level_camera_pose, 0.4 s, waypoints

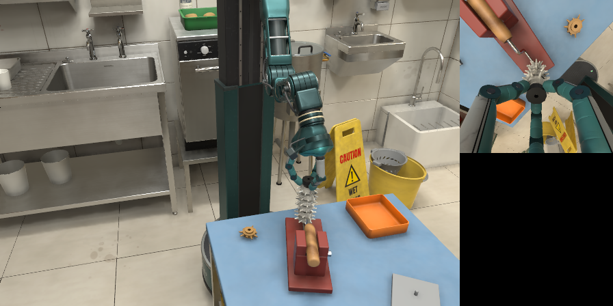R 189 562 817, 0 100 0, -32 0 95, 25, tips 0 -21 152, 18 10 152, -18 10 152. Base. Camera 1591, -1 50 86, 100 2 0
R547640454500600500468500595025t500500500i500500500m500500500 B500500500

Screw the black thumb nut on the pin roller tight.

R547640454499600500457500590029t500498500i501501500m499501500
